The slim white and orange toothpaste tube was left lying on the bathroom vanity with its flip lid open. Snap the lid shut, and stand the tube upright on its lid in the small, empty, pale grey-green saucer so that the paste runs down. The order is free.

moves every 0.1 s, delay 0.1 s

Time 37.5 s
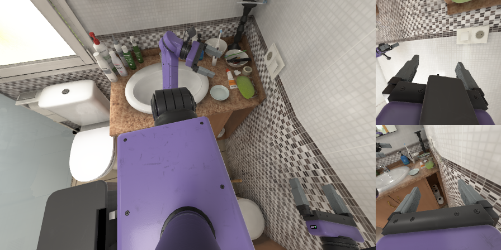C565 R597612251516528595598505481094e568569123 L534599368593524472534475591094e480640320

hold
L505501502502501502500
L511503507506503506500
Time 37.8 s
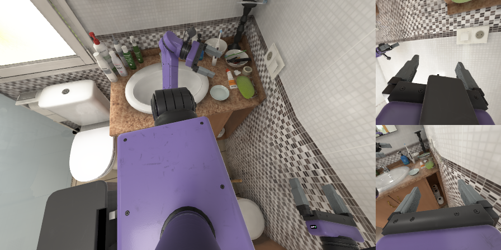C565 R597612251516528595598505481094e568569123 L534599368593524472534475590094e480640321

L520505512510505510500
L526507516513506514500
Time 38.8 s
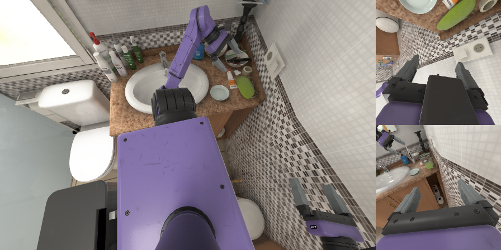C565 R597612251516528595598505481094e568569122 L556605382568569475563463568094e475621348

L526512521517507517500
L525513522517507517462
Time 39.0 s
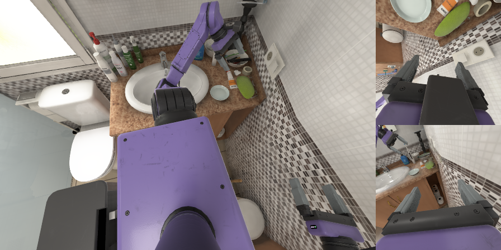C565 R597612251516528595598505481094e568569123 L560607385560577479569463562094e476616353

L523514522517508517500
L522514522518507517500
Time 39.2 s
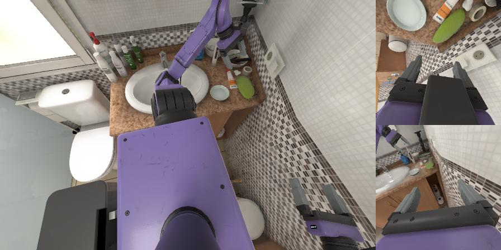C565 R597612251516528595598505481094e568569123 L564609389552584483575464556056e478610357

L517515523518507517500e499445526
L516515521517507516500e491427526
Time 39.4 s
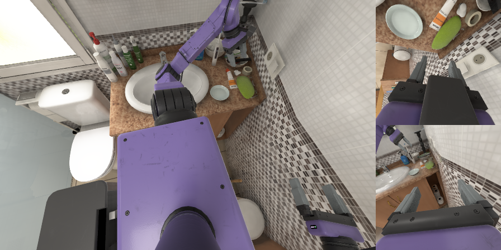C565 R597612251516528595598505481094e568569122 L567612392543590490580467549056e479603361

L514516519516507515500e494418524
L515517517515507515500
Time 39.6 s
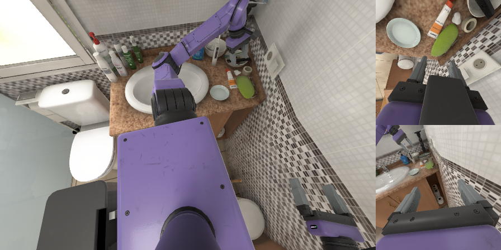C565 R597612251516528595598505481094e568569122 L569614396535594497585470543056e477590366

L515519517515507516500
L514521518516507516500
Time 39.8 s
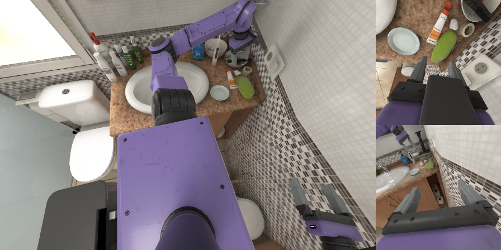C565 R597613251516528595598505481094e568570123 L572618398527596503589474537056e479578368

L513523518517508516500
L510525518517508516500e534466502
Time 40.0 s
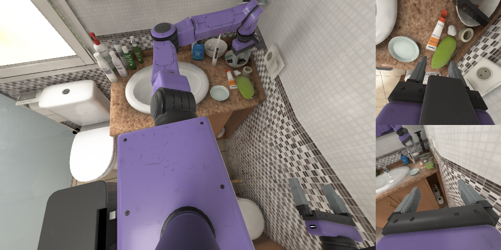C565 R597613251516528595598505481094e568570123 L573621401518598511593479532056e484569369

L507526517517508517500e535477500
L504528517517508517500
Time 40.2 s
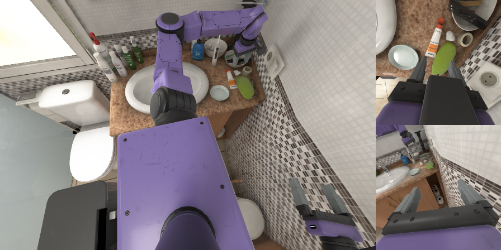C565 R597612251516528595598505481094e568569123 L575625404510598520595485526056e489564369

L503528516516508516500
L501526513514507514500
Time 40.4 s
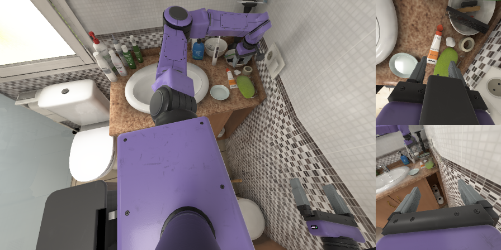C565 R597611251517528595598505481094e568569122 L575628407502596528598492521056e495561368

L499521510511505511500
L499513506507503507500
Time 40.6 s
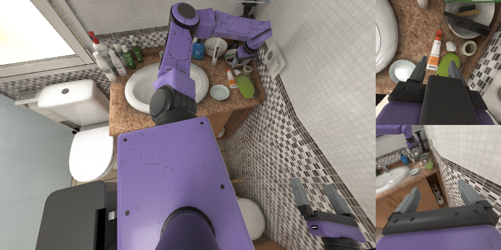C565 R597611251516528595598505481094e567569122 L575632409496594535599498517056e499560367

L499506503
hold
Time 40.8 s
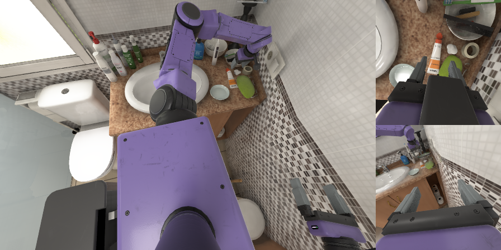C565 R597611251516528595598505481094e568569122 L575634409494593537599500516056e501560367

hold
hold
R500504500e500503500 L500504500e499506501
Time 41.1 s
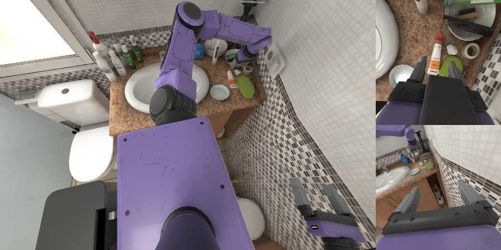C565 R597611251516528595598505481094e568569123 L575634409494592538599500516056e501560367

R500511500e500511500 L500512500e499514501
R500520500e500519500 L500520500e499522500
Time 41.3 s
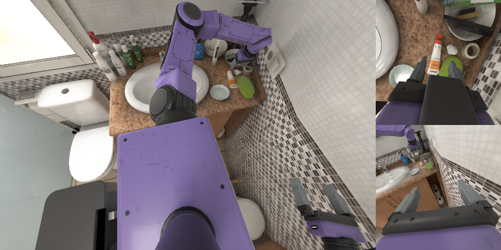C565 R597612251516528595598505481094e568568123 L575634409494592538599500516056e501560367

R500525500e500525500 L500525500e499526500
R500523500e500523500 L500523500e499524500
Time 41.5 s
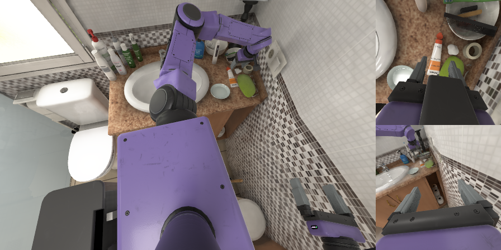C565 R597612251516528595598505481094e568568123 L575634409494592538599500516056e501560367

R500515500e500516500
hold
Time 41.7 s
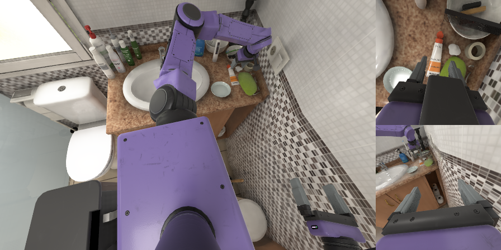C565 R597611251516528595598505481094e568568123 L575634409494592538599500516056e500560367

hold
hold
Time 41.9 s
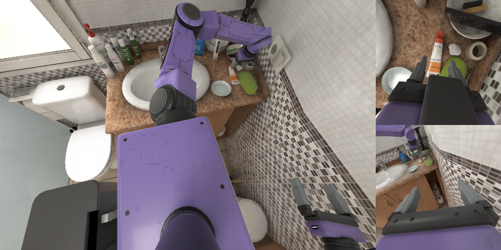C565 R597611251516528595598505481094e568568123 L575634409494592538599500516056e501560367

hold
L499509500500500500495
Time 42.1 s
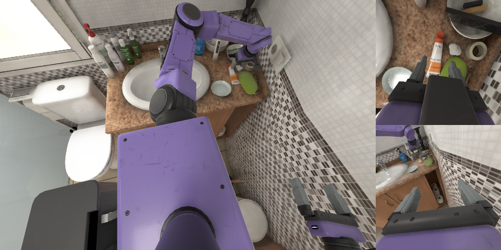C565 R597611251516528595598505481094e568568123 L575634410494592538599500516056e501560367

L498517500e500508502
L497526502e502511503
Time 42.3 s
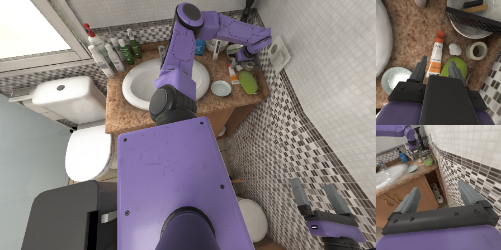C565 R597611251516528595598505481094e568568123 L575636409494592538599500516051e501561367

L498530505e504511502
L498531507
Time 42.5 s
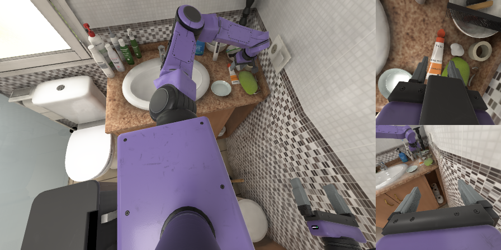C565 R597611251516528595598505481094e568568123 L575640410494592538599500516051e501563368

L498531509
L498525508500501500500
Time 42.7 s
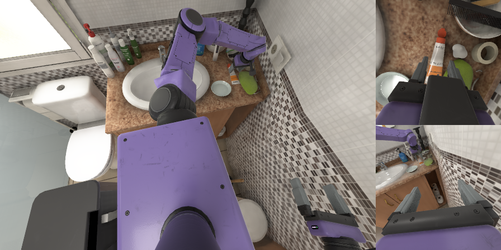C565 R597611251516528595598505481094e568568123 L574645411494592538599500516051e503564368

L498519507
L499511504
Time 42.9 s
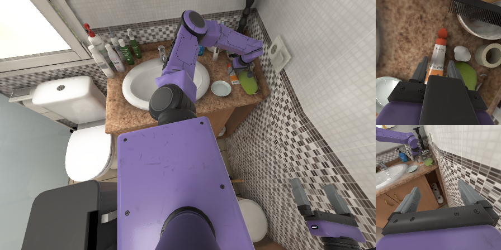C565 R597611251516528595598505481094e568568123 L574649412494592538599501515051e504565367

hold
hold
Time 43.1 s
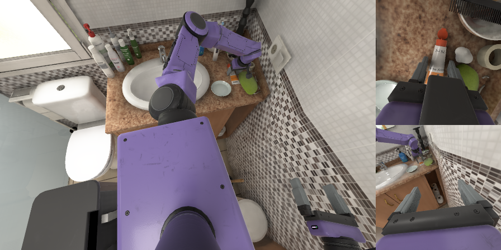C565 R597611251516528595598505481094e568568123 L574650413494592538599500515051e504566367

L500500500500500500481
hold
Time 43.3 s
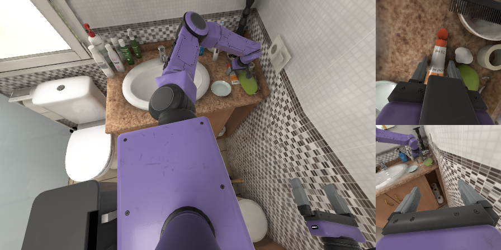C565 R597611251516528595598505481094e568568123 L574650413494592538599500515037e504566367

hold
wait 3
L497492499
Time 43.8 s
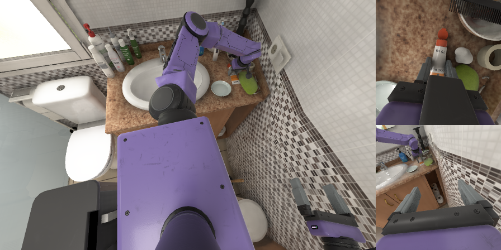C565 R597611251516528595598505481094e568568123 L574650413494592538599500515037e505566367

L493482498499500499500
L491466493496498498500
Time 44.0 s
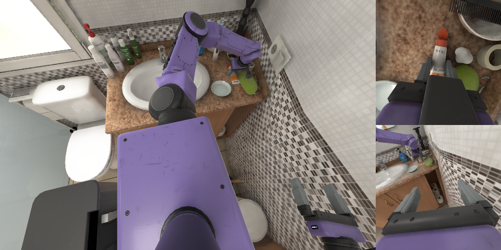C565 R597612251516528595598505481094e568568122 L573649413494593537599500515037e503565368

L490456488491496496500
L492456482486493493500
